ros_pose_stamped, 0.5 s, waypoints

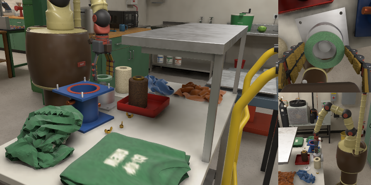R 484 -119 141, 0 0 -100, -1 -100 0, 92. Camera 1329 -1020 483, -54 78 -33, 82 57 3
pose: {position: {x: 0.4841, y: -0.1187, z: 0.1415}, orientation: {x: 1.000, y: -0.005, z: -0.001, w: 0.001}}
gripper: {position: 0.0917}

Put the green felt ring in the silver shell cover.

pose: {position: {x: 0.4848, y: -0.1198, z: 0.1063}, orientation: {x: 1.000, y: -0.005, z: -0.001, w: 0.001}}
gripper: {position: 0.0827}
